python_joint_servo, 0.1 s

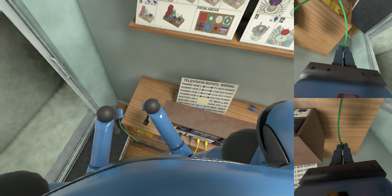R joints -27 -5 124 -14 -98 40, 442 -91 181, 42 -6 -90, 28 96 7, 10. L joints -20 -9 132 -3 -100 15, 421 107 198, 39 -8 -92, 6 100 -6, 10. Torso joints 742. Base. Camera 98 -12 873, 52 -9 -85, -17 -99 0
right.servo_j([-0.475, -0.087, 2.164, -0.251, -1.705, 0.693])
right.gripper.move(0.010)
left.servo_j([-0.341, -0.150, 2.296, -0.053, -1.737, 0.270])
left.gripper.move(0.010)
torso.move(0.742)
base.move(0.000, 0.000, 0.000)

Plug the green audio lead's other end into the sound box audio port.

right.servo_j([-0.417, -0.184, 2.338, -0.209, -1.732, 0.453])
right.gripper.move(0.000)
left.servo_j([-0.467, -0.204, 2.387, -0.170, -1.764, 0.376])
left.gripper.move(0.000)
